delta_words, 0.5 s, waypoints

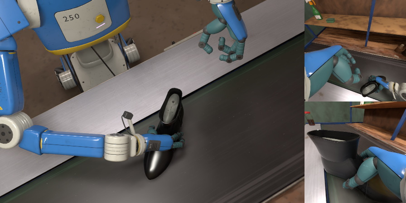R -14 1110 364, 19 80 57, 95 0 -32, 83, tips 15 -3 125, 21 95 127, 4 96 125. L 105 729 423, -43 82 -38, -88 -28 39, 10, tips 17 -29 106, 18 -64 107, 6 -43 75. Camera 1150, -5 92 39, 100 6 0

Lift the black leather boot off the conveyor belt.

R right 1 down 6 away 3 tipaway 0 close 51t502540497i499481501m500485499 L open 1t500500500i500500500m500500500
